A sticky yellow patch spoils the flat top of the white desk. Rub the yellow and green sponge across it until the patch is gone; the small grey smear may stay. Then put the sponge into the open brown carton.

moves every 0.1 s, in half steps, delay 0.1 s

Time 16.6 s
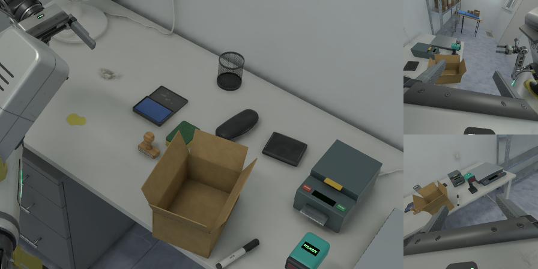C546 R492794410579533551553505415110e418840374 L440748541571533438435499424110e399795606

hold
L510510510
L529524525502498502500
L548540541505498505500
L560550554507498508500
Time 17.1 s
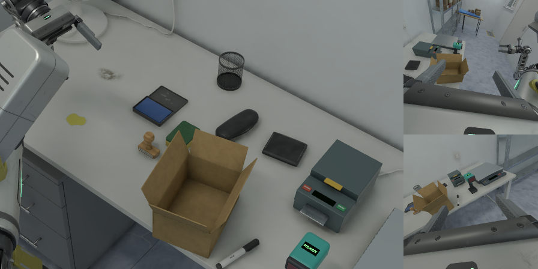C546 R492794410579533551553505415110e418840374 L444751545571535439435499424110e402798605

L567556561507496508500
L568560562507496508500
L568562562507496508500e493544484
L567564559507496508500e477534491
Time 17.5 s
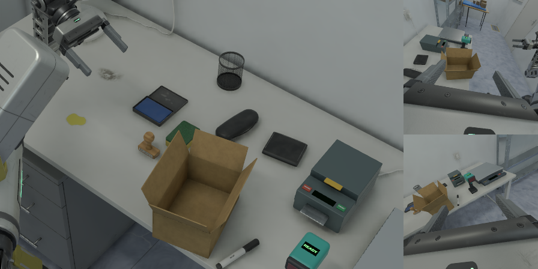C546 R492794410579533551553505415110e418840374 L459764558570541442437499423110e407810601

L565566559507496506500e484532490
L565568559505496505500
L563570557505496505500
L560572554507496506500
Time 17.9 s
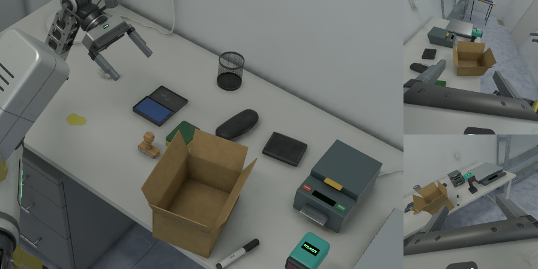C546 R492794410579533551553505415110e418840374 L473779571569547445438499421110e405818598

L556576551505496505500
L555580549505496505500
L551584546505496505500
L548586545505496505500
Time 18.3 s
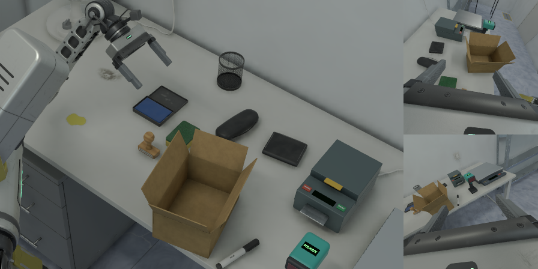C546 R492794410579533551553505415110e418840374 L485796583568552449440499420110e404823595

L544590540
L539594535503498503500e504524480
L534596532503496503500e505526478
L531598529503496503500e502524482
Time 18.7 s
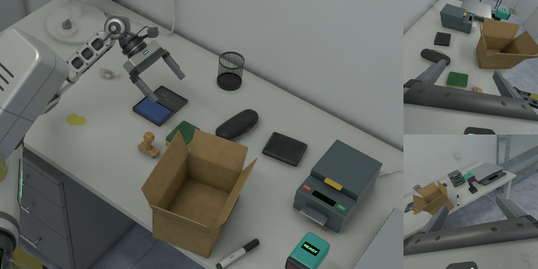C546 R492794410579533551553505415110e418840374 L495817591568555451441500419110e405827592

L526598522e502522482
L519590516e502522482
L512574511e499518485
L509558508502498502500e501514488
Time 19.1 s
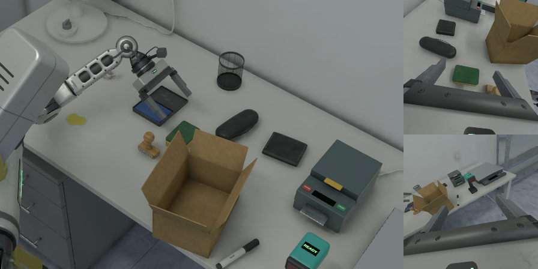C546 R492794410579533551553505415110e417840374 L500838596567556452442500418110e405833588

L505538505
L502514502500500500500
hold
hold
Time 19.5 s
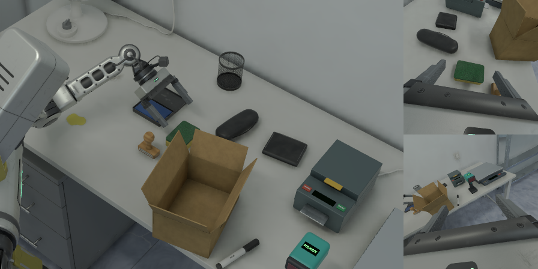C546 R492794410579533551553505415110e418840374 L500844597567557453442500418110e405835586

hold
L500500500
L502506498
L510526490503500503500
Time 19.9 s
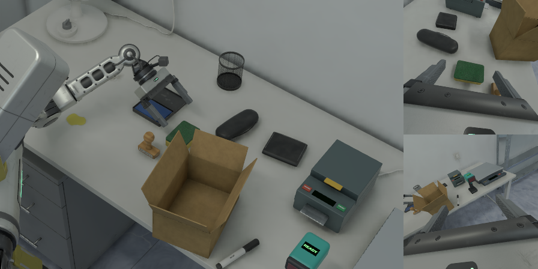C546 R492794410579533551553505415110e418840374 L500844597567557453443500418110e405835586

L518550481505500507500
L525568477505498507500
L528572475507498508500
L520552482505500507500
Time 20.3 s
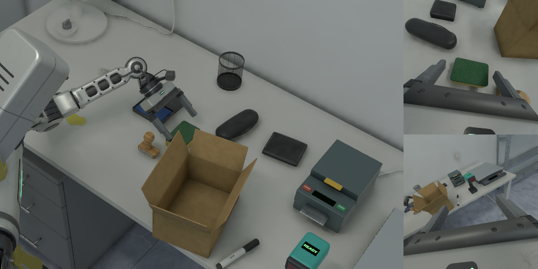C546 R492794410579533551553505415110e418840374 L505856593565561455443500418110e407837584

L510526490
L503510497502500500500
hold
L500500500
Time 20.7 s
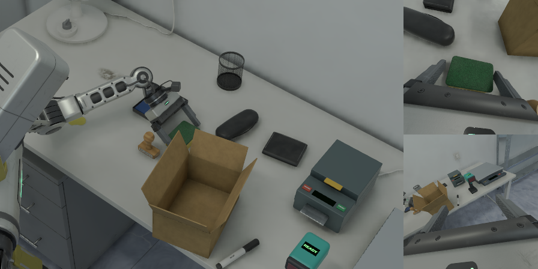C546 R492794410579533551553505415110e418840374 L507862591563564456443500418110e409838582

L500500500500500500462
hold
hold
hold
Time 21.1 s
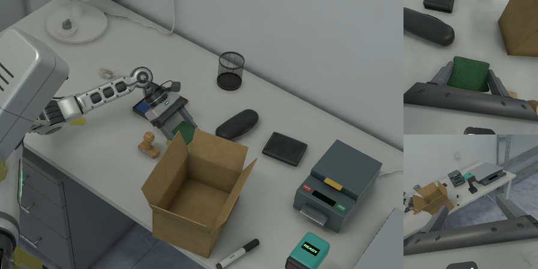C546 R492794410579533551553505415110e418840374 L507861591563564456443500418074e409838582

hold
hold
L500476502500496502500
L500444502500494502500e501494506
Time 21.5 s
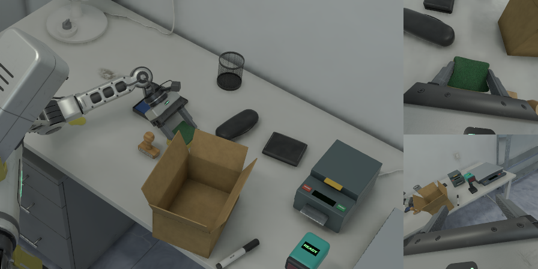C546 R492794410579533551553505415110e418840374 L507861591563564456443500418073e409838582

L497416503500490500500
L489402504500486500500
L467404509500482500500
L443420516500476500500e452496514
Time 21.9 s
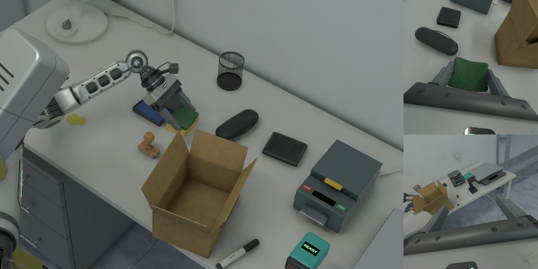C546 R492794410579533551553505415110e418840374 L505842592567564462451500413073e408835585

L420450522500474500500e432510502
L405476524500472500500e417520488
L398494527498472500500e414528473
L398502527498472500500e416530461
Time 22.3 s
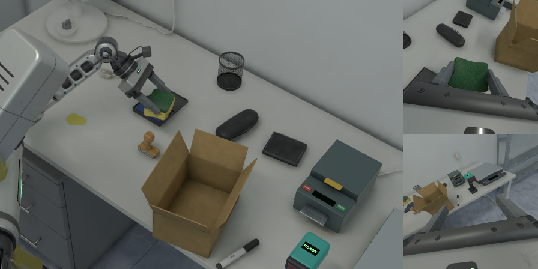C546 R492794410579533551553505415110e418840374 L487832596573564477470500405073e394836586

L396506527500472500500e422528454
L394508526500472502500e427526448
L394508528500474502500e434522445
L394506528500474500500e439518442
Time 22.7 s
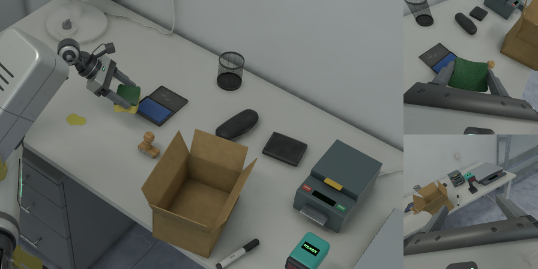C546 R492794410579533551553505415110e418840374 L463833602577564493491500400073e376843576

L394506526500472500500e444516439
L396510527500472502500e450514436
L400528528500472502500
L409548525500474500500
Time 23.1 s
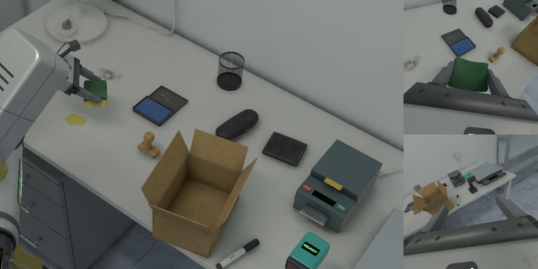C546 R492794410579533551553505415110e417840374 L440834607576564510512500401073e364846562

L435574517500480500500
L465594511500486500500
L487596505500490500500
L496584501500494502500e515516448
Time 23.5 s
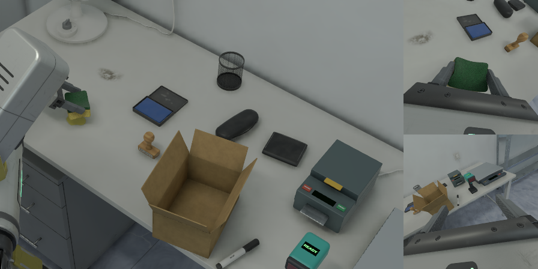C546 R492794410579533551553505415110e417840374 L428851610574564520526500403073e359849544

L500562500500496502500
L500540500
L500520500
L500510500
